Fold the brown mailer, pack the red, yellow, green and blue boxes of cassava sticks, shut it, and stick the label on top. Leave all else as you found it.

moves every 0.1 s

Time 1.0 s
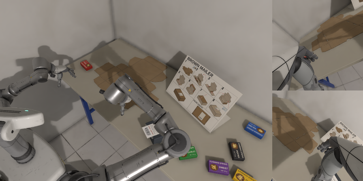C548 R486711414500600500559500580104t509490633i525612635m507613635r489613631e535672335 L379728482500600500441500420104t509510633i525388635m506387635r489387631e291721434

R500499498 L500499498
R500497498 L500496498
R500491499e500493501 L500490499e502492501
R500482499e500484501 L500482499e501483501
R500475498e500478500 L500475498e501477502
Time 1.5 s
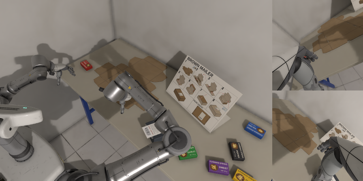C548 R486706414500600500559500580104t509490633i525612635m507613635r489613631e535669335 L379723482500600500441500420104t509510633i525388635m506387635r489387631e291717434

R500474498e500478500 L500474498e502477503
R500475498e500479501 L500474499e502478502
R501477499e500479501 L500476499e502478501
R501477499e500478500 L500476498e501477501
R500478498e500479500 L501478498e501478501
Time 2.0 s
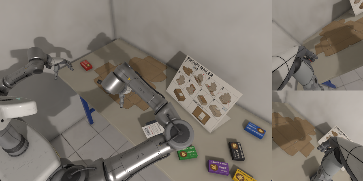C548 R486694414500600500559500580104t509490633i525612635m507613635r489613631e535657335 L379710482500600500441500420104t509510633i525388635m506387635r489387631e291705435

R500478498e500480501 L500478498e501479501
R500481498e500482501 L500480499e501481500
R500486499e501485501 L500486499e501485499
hold
hold
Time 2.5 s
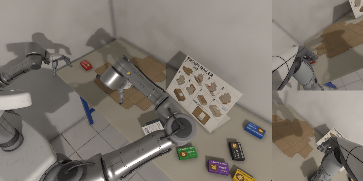C548 R486687414500600500559500580104t509490633i525612635m507613635r489613631e535648335 L379704482500600500441500420104t509510633i525388635m506387635r489387631e291697434

R500500498
hold
hold
L507504509t500498501i500502501m500502500r500503500
L515511522499499501500t501494501i500506501m500506500r500506500
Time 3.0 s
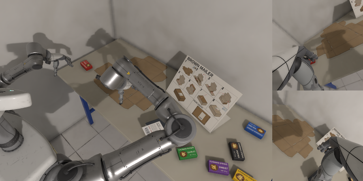C548 R486687414500600500559500580104t509490633i525612635m507613635r489613631e535648335 L380705485500600500441500419104t509509633i525389635m506388635r489388631e292697435

L521516532t501491501i500509501m500509500r500509500
L523518537499499501500t501495500i500508499m500505500r500505500
L525520538t501497500m500505500r500505500
L525520539500499501500t500497500m500504500r500503500
L525520539500499501500t500488501i500496501m500506500r500503500
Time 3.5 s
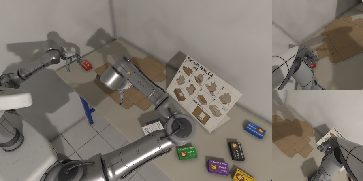C548 R486687414500600500559500580104t509490633i525612635m507613635r489613631e535648335 L392716505497600496442495419085t510500634i525399635m506398635r489397631e307700444

L526520540500498500500t500500499i500499500m500501500
L526520540500498500500t499500500i500502500m500501500
L526520540500499501500t500488500i500511499m500504500
L525520540500499501500t500501500i500500499m500499500
L526520540500499501500
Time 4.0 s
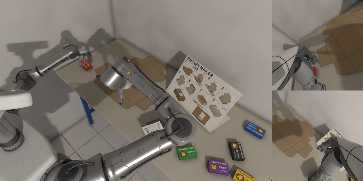C548 R486687414500600500559500580104t509490633i525612635m507613635r489613631e535648335 L404726524496600493444492418071t512490635i525404636m506402635r489398631e328702452

L525520539m500497500
L524519537501499501500i500498500
L521517533500498501500
L518513528
L511507516
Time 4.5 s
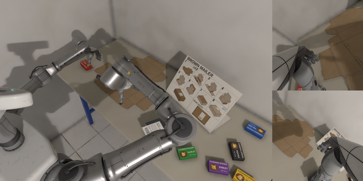C548 R486687414500600500559500580104t509490633i525612635m507613635r489613631e535648335 L416737544494599490446488417084t511499634i525399636m506399635r489398631e352697457

hold
hold
hold
hold
L501499499
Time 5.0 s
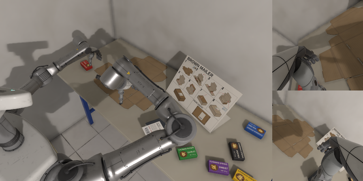C548 R486687414500600500559500580104t509490633i525612635m507613635r489613631e535648335 L417737544494599491446490417084t511499634i525399636m506399635r489398631e354697457

B500504497
B500514488
B501529475
B502543463
B503553455
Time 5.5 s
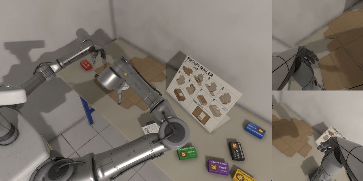C548 R484687413500600500566500575104t509490633i525612635m507613635r489613631e528648332 L426736549493599492439490421084t511499634i525399636m506399635r489398631e355697466

B504557451
B504555452
B503548457
B502538467
B501524479
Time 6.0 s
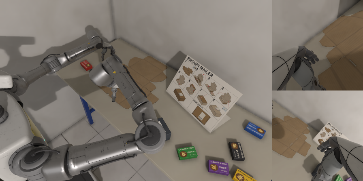C548 R479687416500600500576500565104t509490633i525612635m507613635r489613631e510648327 L441737559492599493428490431084t511499634i525399636m506399635r489398631e360697487

hold
hold
hold
hold
hold
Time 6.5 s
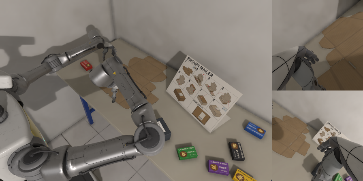C548 R479687415500600500577500564104t509490633i525612635m507613635r489613631e508648327 L443736558492599493428490432084t511499634i525399636m506399635r489398631e361697488

hold
hold
hold
hold
hold
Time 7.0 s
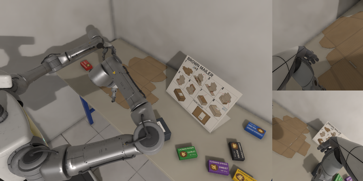C548 R479687415500600500577500564104t509490633i525612635m507613635r489613631e508648327 L442737558492599493428490432084t511499634i525399636m506399635r489398631e361697488

hold
R499500499500500501500
R496502498500500503500
R491506497500501507500
R486510497499502511500e501510502
R481514497499503515500e502512500
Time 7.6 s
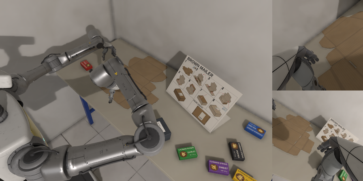C548 R474691415488599499577510563104t509490633i525612635m507613635r489613631e508650327 L442737558492599493428490432084t511499634i525399636m506399635r489398631e361697488

R476515496499504519500e502516500
R470515495498505524500e502520500
R466514494497507529500e502524499
R462511494496509533500e502529498
R459506494495511537500e501531498
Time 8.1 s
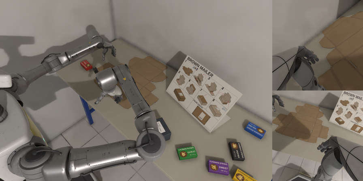C548 R457697413448586499572544554104t509490633i525612635m507613635r489613631e509660327 L442737559492599493428490432084t511499634i525399636m506399635r489398631e361697488

R459501495492513540500e501534496
R461493497490516544500e499537496
R465485500487519547500e498538495
R473477504484521550500e497541491
R483472508481522553500e495545490
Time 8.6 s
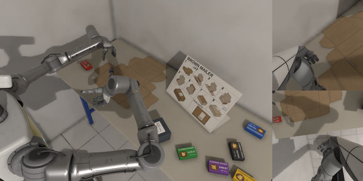C548 R436690414404525512527594523104t509490633i525612635m507613635r489613631e509678324 L442737558492599493428490432084t511499634i525399636m506399635r489398631e361697488

R497468513477523555500e493546488
R513469517473523557500e490548488
R530473521470522560500e487550486
R547481525467521562500e485549484
R564494529464520565500e482549485
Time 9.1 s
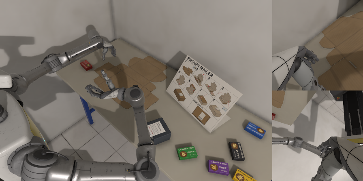C548 R447672426434452557433573484104t509490633i525612635m506613635r489613631e504700317 L442737558492599493428490432084t511499634i525399636m506399635r489398631e361697488

R583509541463522568500e479548491
R595522561464527564500e479540508
R593525577468531552500
R582522581472532540500
R571521576474531533500
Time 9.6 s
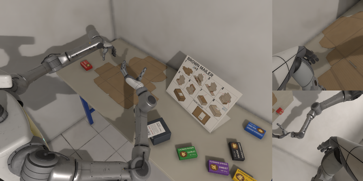C548 R499683464525478594406471518104t509490633i525612635m506613635r489613631e496715325 L442737559492599493428490432084t511499634i525399636m506399635r489398631e361697488

R563524566475530531500
R555529554476529531500
R546533543476529531500
R536537534477528531500
R525540525478526530500e480490547
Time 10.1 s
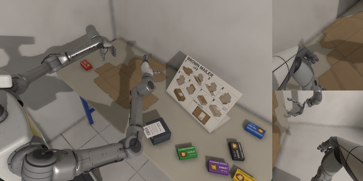C548 R526703489561540569452450572104t509490633i525612635m506613635r489613631e488712351 L442737559492599493428490432084t511499634i525399636m506399635r489398631e361697488

R515541517479525529500e480487544
R506539509479525527500e479485542
R497537502480524525500
R492534496481523523500
R490530490484523523500
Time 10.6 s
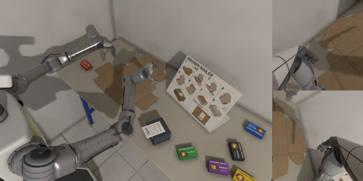C548 R526726490550583522508470595104t509490633i525612635m506613635r489613631e478706370 L442737559492599493428490432084t511499634i525399636m506399635r489398631e361697488

R492525484486524524500e484483525
R495519478489525526500e491482517
R499514474493526525500e496485513
R500510475495525523500e497487510
R501506478497523520500e499487508
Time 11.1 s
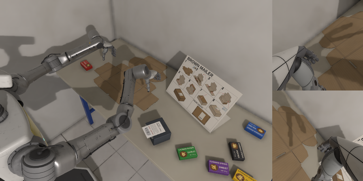C548 R523736478512599495556497583104t509490633i525612635m506613635r489613631e475701376 L442737558492599493428490432084t511499634i525399636m506399635r489398631e361697488

R501502481498519516500e500489506
R501500484498515513500e500489505
R501501488499511509500
R501500492499508506500
hold
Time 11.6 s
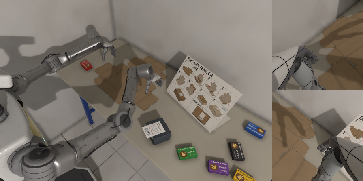C548 R523737473492599493572510569104t509490633i525612635m506613635r489613631e476698377 L442737559492599493428490432084t511499634i525399636m506399635r489398631e361697488

R499498497
hold
hold
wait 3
R498498497
R498498496
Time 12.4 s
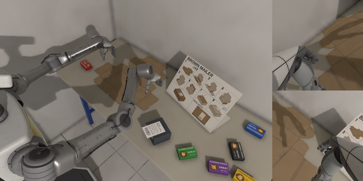C548 R523736472493599493572510569104t509490633i525612635m506613635r489613631e476698377 L442737559492599493428490432084t511499634i525399636m506399635r489398631e361697488

hold
hold
hold
R500509498t500501500i500499500m500499500r500499500 L498509498
R500519499t501504501i500496501m500496500r500496500 L498519499
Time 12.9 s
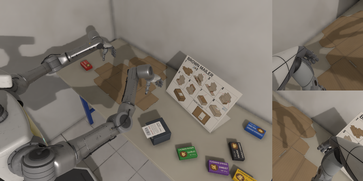C548 R523739472493599492572511569104t509491633i525611635m506612635r489613631e476699376 L442739559492599493428490432084t511499634i525399636m506399635r489398631e360698488

R499527499t501506501i500493501m500492500r500492500 L497527499
R499527499t501506500i500494500m500490500r500490500 L498527499
R499526498m500495500r500495500 L497527498
R500523498t501503500i500497500m500496500r500496500 L498522498
R500519497t500504501 L499518498
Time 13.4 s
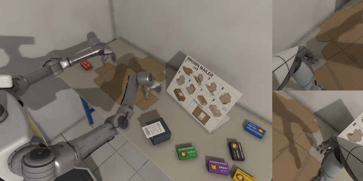C548 R523753472492599492572511569089t510498634i525603636m506602635r489603631e473703377 L441753559492599493428489432084t511499634i525399636m506399635r489398631e361704486

R499513498501500500500t501518501i500490501m500494500 L499513498
R499509498t500502500i500498500m500499500 L499509498
R499506498t500509500i500496500m500497500 L499506498
Rt499492499i500504499m500502500
Rm500502500
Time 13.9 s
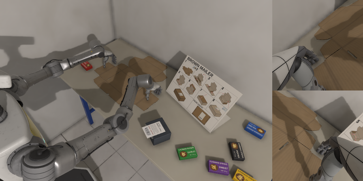C548 R523756472493600493572510569078t511505634i525599636m506599635r489602631e471705377 L441756559493600494428491432084t511499634i525399635m506399635r489398631e361706485

R499501498m500502500
hold
R499501497m500503501 L499503497
R494501492 L494502492m500499501
R489500486 L488502486
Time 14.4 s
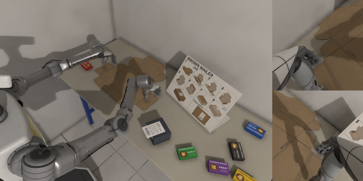C548 R522756471493600494572509569086t510501634i525601635m506604635r489602631e472706376 L440756558493600494428491432085t511499634i525399635m506395635r489398631e360707485

R485500481 L484501480498499501500
R484500478e507519478 L482501476m500505501
R483499474m501498500 L481500474
R481499472i500499500m501497500 L479500472m500505501
R480499471499499502500e506519475 L478500470
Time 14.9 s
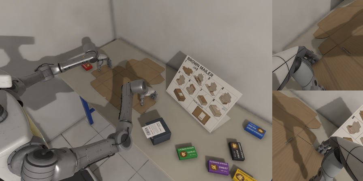C548 R513756460493600494572509569085t510501634i525601635m507603635r489602631e475719362 L431756546493600494428491431084t511499634i525399635m506399636r489398631e343713484

R479500471m500497500e506517474 L477500469499499501500
R479500470499499501500 L477500469e471507496
R479500470499499501500m499498500 L478501469m501502500e472505495
R479500470 L478501469498500501500
R479500471 L477501469498499501500
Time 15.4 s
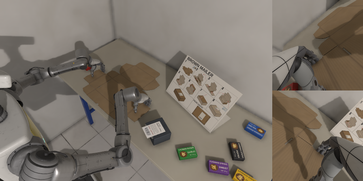C548 R502756445493600494571509570084t510501634i525601635m506601635r489602631e476730348 L419756531493600494429491430083t511499634i525399635m507400636r489398631e326718481

R479500471499499501500e502511477 L477500470m500501500
R479500470m500499500e503509476 L478500470
R479500470 L478500469m499500500
R479500470 L478500469
R479500471 L478500470m500499500
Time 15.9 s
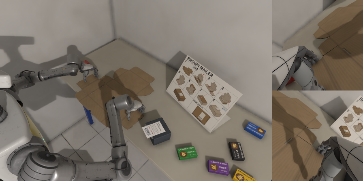C548 R492756430493600494571509570084t510501634i525601635m506601635r489602631e475737335 L408756516493600494430491430083t511499634i525399635m506400635r489398631e311720476

R480500472 L478501470
R482500474 L480501473
R484500477 L482500475
R487500481 L485500479
R489500484 L488501482
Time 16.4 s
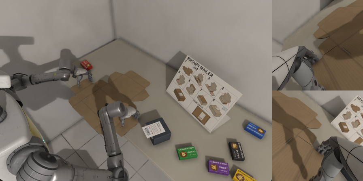C548 R483756419493600494570510570084t510501634i525601635m506601635r489602631e472742326 L399756504493600494430491430084t511499634i525399635m507399635r489398631e300721471

R491500486 L490501485
R492500488 L491500487
R495500493 L494500491
R498500497
Li501501500
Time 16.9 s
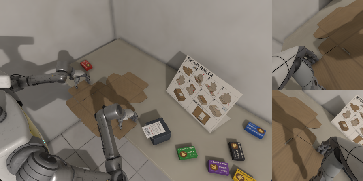C548 R481756416493600493570510570084t510501634i525601635m506601635r489602631e470744323 L396756500493600493430490430084t511499634i525399635m507399635r489398631e296721469

hold
hold
R500497499e503495500 L500497499i500501500
R500491499e503489500 L500492499e502491502
R500484499e502483501 L500484499e502484501
R500478498e501479501 L499477498e501479501
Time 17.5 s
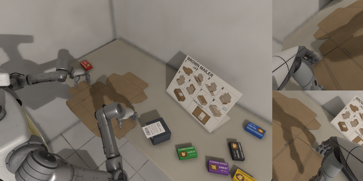C548 R481753416492599493570510570084t510501634i525601635m506601635r489602631e471740323 L396753500493599493430490430083t511499634i525400635m507399635r489398631e296718469

R500473498e501477502 L499473498i500499500e502476502
R500472499e501476503 L500472499e502476503
R500474499m500501500e501477503 L501473499e503477502
R500478499e500478501 L500477499e502479501
R500479499e500479500 L500479498e501479500
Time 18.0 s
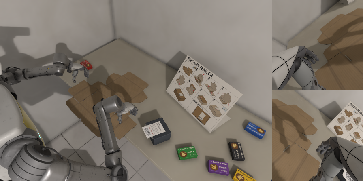C548 R481741416492599493570510570084t510501634i525601635m506601635r489602631e471728323 L396741500493599493430490430084t511499634i525399635m507399635r489398631e296706470

R499479499e500478501 L500478498e502479500
R499478498e500478501 L500477498e502479501
R500477498e501478501 L500477499e502479501
R500479498e500479500 L500478499e502480500
R500478499e500478501 L500478499e502479500
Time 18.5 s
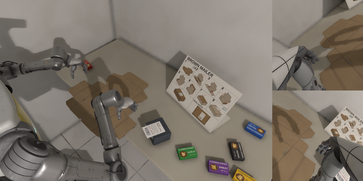C548 R481728416492599493570510570084t510501634i525601635m506601635r489602631e471717323 L396729500493599493430490430084t511499634i525399635m507399635r489398631e297695470

R500478499e500477501 L499477498e501478501
R500477499e501477501 L499477498e501478501
R500479498e500478501 L500478498e502480500
R500478498e500478501 L500478499e502480500
R500481499e499479500 L500480499e502480500
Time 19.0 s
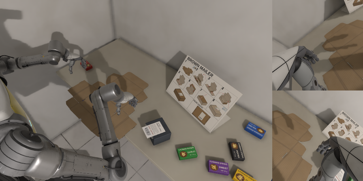C548 R481717416492599493570511570084t510501634i525601635m506601635r489602631e471706323 L396717500493599493430490430084t511499634i525399635m507399635r489398631e296683469

R500486499e499482499 L500486499e502483499
R500493498e499489499 L500492498e502491499
hold
hold
hold
